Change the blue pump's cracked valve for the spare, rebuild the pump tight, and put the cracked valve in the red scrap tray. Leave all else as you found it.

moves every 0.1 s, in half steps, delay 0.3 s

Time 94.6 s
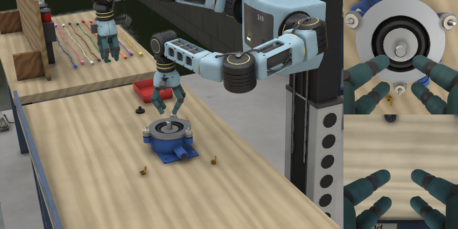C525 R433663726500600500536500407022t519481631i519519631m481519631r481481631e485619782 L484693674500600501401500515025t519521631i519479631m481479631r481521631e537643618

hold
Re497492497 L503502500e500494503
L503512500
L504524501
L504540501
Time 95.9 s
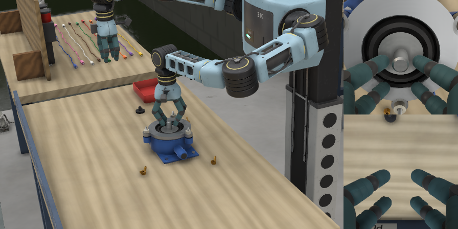C525 R433663726500600500536500407022t519481631i519519631m481519631r481481631e485618782 L484704674500600500401500515025t519521631i519479631m481479631r481521631e538647619

Lt500496500i500505500m500505500r500494500
hold
Lt500495500i500505500m500506500r500494500
Lt500495500i500505500m500506500r500494500
Lt500496500i500501500m500505500r500494500
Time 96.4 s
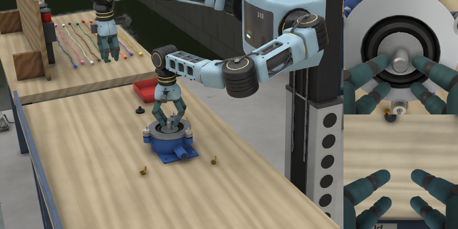C525 R433663726500600500536500407022t519481631i519519631m481519631r481481631e485618782 L484704674500600500401500515021t519519631i519481631m481481631r481519631e538647619

Lt500501500m500506500r500494500
Lt500501500m500506500r500494500
Lm500506500r500494500
Lm500506500r500495500
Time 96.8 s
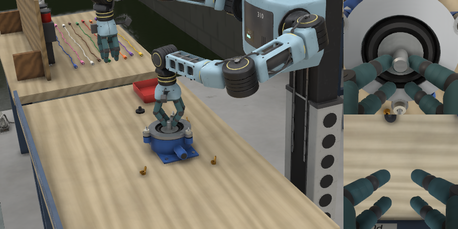C525 R433663726500600500536500407022t519481631i519519631m481519631r481481631e485618782 L484704674500600500401500515016t519515631i519483632m481488631r481511631e538647619

Lt500495498i500509497m500507497r500493497
Lt500485494i500523490m500520488r500480488
Lt500477488i500534480m500530477r500469477
Lt500477488i500536478m500532476r500468475
Lt500477488i500536477m500532476r500468475
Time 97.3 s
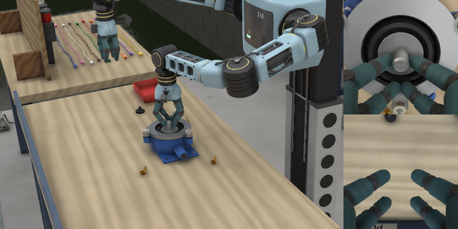C525 R433663726500600500536500407022t519481631i519519631m481519631r481481631e485618782 L484704674500600500401500515014t519515631i519485631m481494631r481506631e538647619

L503496500
L503492500
L501488499r500468476
L501482499499500501500
L504480498
L503478500
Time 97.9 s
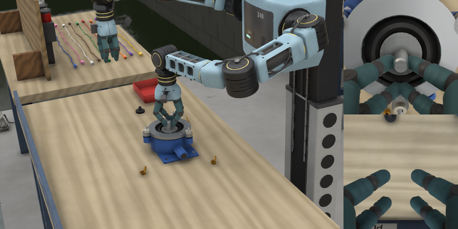C525 R433663726500600500536500407022t519481631i519519631m481519631r481481631e485618782 L484704674500600500401500515010t518513630i519487631m481495630r481504630e538647619

L503480500
L503484500
hold
L503492500
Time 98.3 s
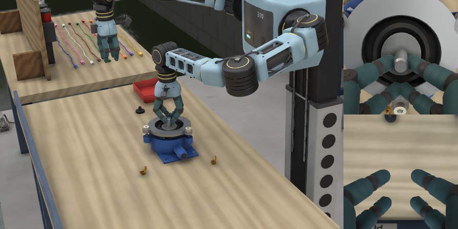C525 R433663726500600500536500407022t519481631i519519631m481519631r481481631e485618782 L484701674500600500401500515009t518512630i519487631m481495630r481504630e538646619

hold
hold
hold
Rt500504499i500495499m500495499r500505499 L504486498
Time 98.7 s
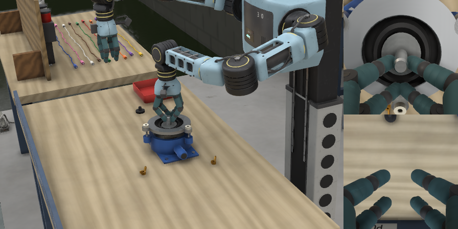C525 R433663726500600500536500407022t519481631i519519631m481519631r481481631e485618782 L484700674500600500401500515009t518512630i519488631m481495630r481504630e538645619

R504500498500498500500t500510497i500485495m500485495r500515495 L504474498
R512504490500484500500t500505499i500493498m500493498r500507498 L501460499
R525510477500466500500t500499501i500502501m500502501r500498501 L503450497
R540520458500436500500 L502442489
R555528442500412500500t500497501 L505440472
